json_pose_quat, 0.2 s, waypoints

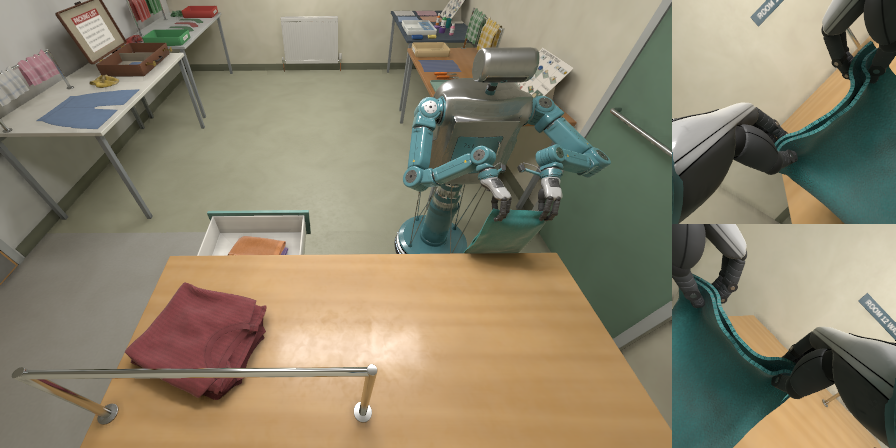R 579 -66 1030, 39 6 -92, 91 14 39, 1, tips 15 40 123, 20 56 124, 4 55 123. L 579 93 1031, 39 -6 -92, -91 13 -40, 0, tips 17 -40 123, 22 -56 125, 4 -54 124. Base. Camera 1349 -632 1793, -70 -1 -72, 0 100 -1
{"right": {"position": [0.579, -0.066, 1.030], "rotation": [0.130, 0.636, 0.745, 0.152], "gripper": 0.001, "thumb": [0.015, 0.040, 0.123], "index": [0.020, 0.056, 0.124], "middle": [0.004, 0.055, 0.123]}, "left": {"position": [0.579, 0.093, 1.031], "rotation": [0.132, -0.640, 0.741, -0.152], "gripper": 0.000, "thumb": [0.017, -0.040, 0.123], "index": [0.022, -0.056, 0.125], "middle": [0.004, -0.054, 0.124]}, "base": [0.000, 0.000, 0.000]}

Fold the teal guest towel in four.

{"right": {"position": [0.596, -0.066, 1.025], "rotation": [0.127, 0.637, 0.746, 0.149], "gripper": 0.000, "thumb": [0.018, 0.056, 0.116], "index": [0.021, 0.045, 0.121], "middle": [0.004, 0.053, 0.122]}, "left": {"position": [0.596, 0.093, 1.025], "rotation": [0.128, -0.641, 0.742, -0.148], "thumb": [0.017, -0.057, 0.116], "index": [0.021, -0.044, 0.120], "middle": [0.004, -0.050, 0.122]}}
